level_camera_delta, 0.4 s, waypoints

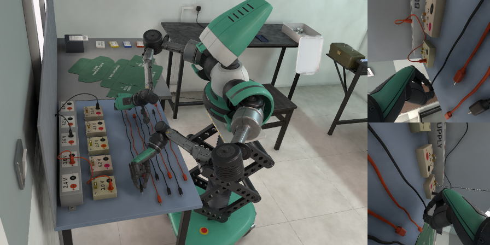R -192 927 1360, -20 68 70, -96 0 -28, 1, tips 15 35 124, 16 58 125, 6 44 68, -10 40 60, -21 40 54. L -46 927 872, 20 68 -70, 97 -2 25, 0, tips 15 -37 125, 16 -59 126, 7 -44 66, -10 -40 58, -21 -41 53. Base. Camera 972, 7 58 81, 99 -12 0

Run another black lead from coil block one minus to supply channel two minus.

R482420452469500491499t500506499i501495498m500500498r500502498l500501498 L485418503533505504500t501492498i501509497m500500498r499499499l500499499 B500500500
